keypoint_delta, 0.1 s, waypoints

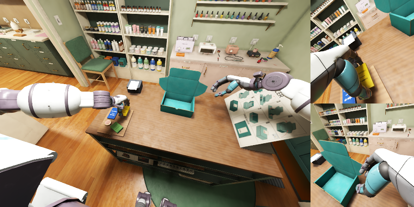R 383 440 488, -62 78 1, 7 3 100, 36, tips 21 30 153, 30 86 154, 6 86 154. L -222 592 460, 0 100 1, -18 1 -98, 84, tips 21 -7 154, 30 -110 155, 6 -111 154. Base. Head 14 49. Camera 659, 0 75 66, 100 0 0

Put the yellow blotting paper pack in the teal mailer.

R500500499501501504501502495t500500500i500499500m500501500 L530470520486500519514500481t501493500i500507500m500503500 B500500500 E499499
